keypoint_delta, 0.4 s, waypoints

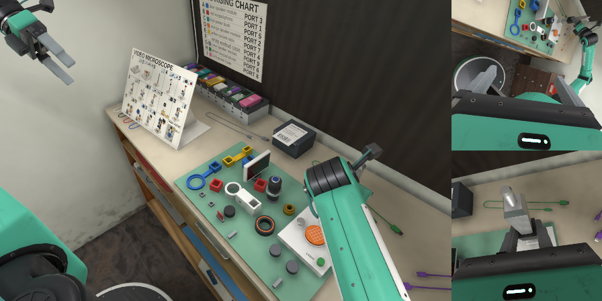R 292 491 379, 54 71 46, 65 0 -76, 32. L -384 245 552, 61 76 -22, 57 -62 -54, 110. Camera 651, -2 68 73, 100 3 0

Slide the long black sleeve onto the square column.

R500539499520501477479501525 L500500500
